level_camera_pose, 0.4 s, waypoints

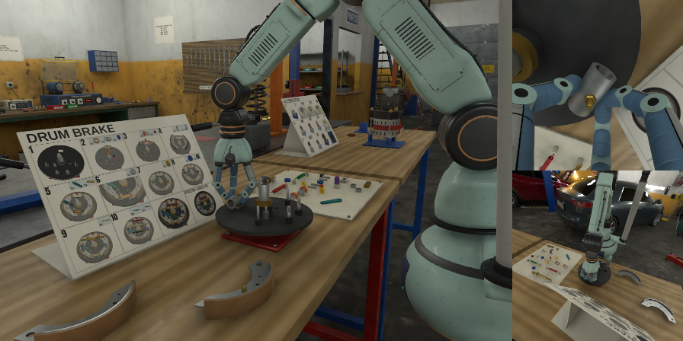R -57 285 842, 0 100 0, -86 0 51, 17, tips 0 -26 146, 3 10 142, -6 10 141. Base. Camera 355, 0 25 97, 100 1 0
R486571461500600500414500551017t500500500i500500500m500500500 B500500500

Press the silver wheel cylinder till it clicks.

R486570461500600500414500551004t500518493i486488489m513489490
